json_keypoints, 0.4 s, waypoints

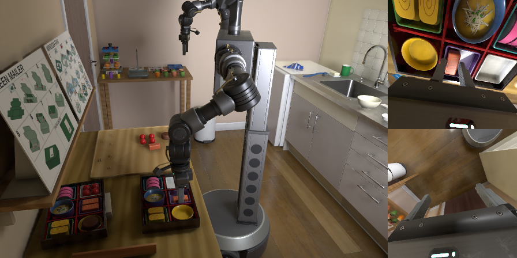R 364 -483 348, 0 0 -100, 0 100 0, 110. L 218 686 42, 0 0 -100, 30 -95 0, 31. Base. Camera 79 1567 753, 9 -90 -43, -99 -11 2
{"right": {"points": [364.4, -482.7, 468.2, 364.4, -547.7, 348.2, 364.4, -417.7, 348.2]}, "left": {"points": [218.5, 685.9, 162.2, 226.0, 661.4, 42.3, 210.9, 709.6, 42.1]}, "base": [0.0, 0.0, 0.000]}

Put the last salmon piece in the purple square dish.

{"right": {"points": [364.6, -482.9, 468.1, 364.6, -547.9, 348.1, 364.6, -417.9, 348.2]}, "left": {"points": [223.7, 674.1, 188.7, 231.7, 649.7, 68.8, 215.7, 697.7, 68.7]}}
